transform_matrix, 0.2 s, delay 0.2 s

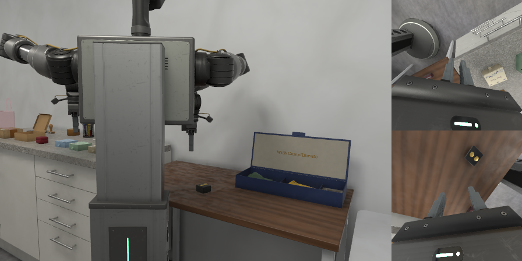R 374 -172 183, 0 0 -100, -100 -1 0, 54. L 410 369 253, 0 0 -100, 96 26 0, 15. Base. Camera -929 -171 420, 99 -2 -12, -1 -100 2
right matrix: 0.007 -1.000 0.001 0.374 -1.000 -0.007 -0.003 -0.172 0.003 -0.001 -1.000 0.183; gripper: 0.054
left matrix: -0.263 0.965 -0.002 0.410 0.965 0.263 0.001 0.369 0.002 -0.002 -1.000 0.253; gripper: 0.015
base: 0.000 0.000 0.000

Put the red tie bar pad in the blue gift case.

right matrix: -0.309 -0.951 0.005 0.359 -0.951 0.309 0.001 -0.055 -0.002 -0.005 -1.000 0.148
left matrix: -0.263 0.965 -0.002 0.410 0.965 0.263 -0.001 0.370 0.000 -0.002 -1.000 0.253
